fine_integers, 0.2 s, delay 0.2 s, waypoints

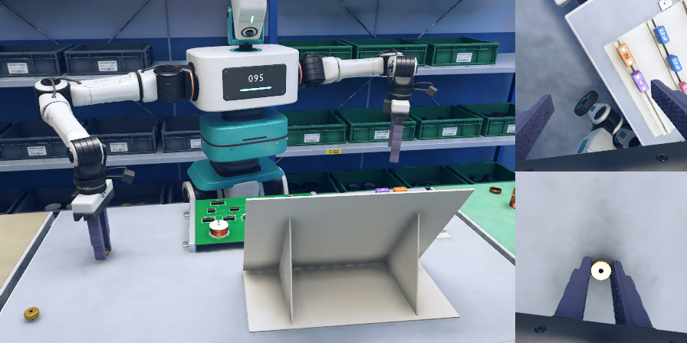R 358 -494 837, 0 0 -100, 91 -41 0, 25. L 330 390 958, 0 0 -100, 80 -60 -1, 128. Base. Camera 1311 -487 1423, -85 36 -40, 39 92 0
35825,-49394,83651,-26377,-17059,-7,2544,32993,38955,95752,-28081,-13964,15,12800,0,0,0

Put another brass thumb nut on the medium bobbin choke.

36087,-47922,86878,-26497,-16922,-16,49,32986,38955,95729,-28082,-13965,15,12800,-1,11,1
